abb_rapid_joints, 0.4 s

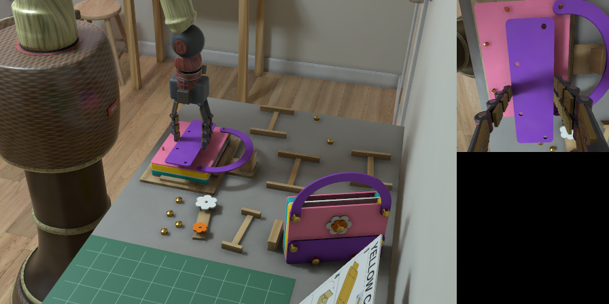R joints 9 16 47 101 -1 16 83, 464 -68 104, 0 0 -100, 100 -2 0, 69. Torso joints 357. Base. Camera 926 -1307 973, -23 79 -57, 96 28 0
MoveAbsJ [9.0,15.7,47.3,100.6,-0.7,16.2,82.6], vmax, fine, tool0;
g_MoveTo 68.9;
Set_torso [357.4];
Set_base [0.0,0.0,0.0];

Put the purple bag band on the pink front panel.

MoveAbsJ [5.0,13.6,49.5,104.4,1.2,12.7,84.0], vmax, fine, tool0;
g_MoveTo 63.1;
Set_base [0.0,-0.1,0.0];
